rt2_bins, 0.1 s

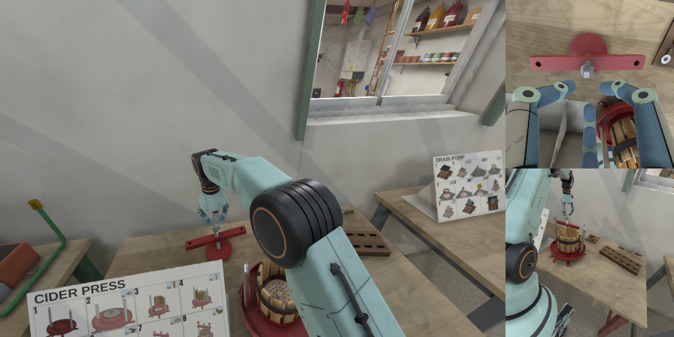R 550 242 192, 0 0 -100, -36 -93 0, 35, tips 0 -30 146, 20 12 145, -20 12 145. Base. Camera 66 194 693, 85 -16 -50, -18 -98 0

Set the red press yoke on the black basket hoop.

0 130 130 126 129 127 129 239 128 130 126 125 126 126 130 126 126 128 128 128
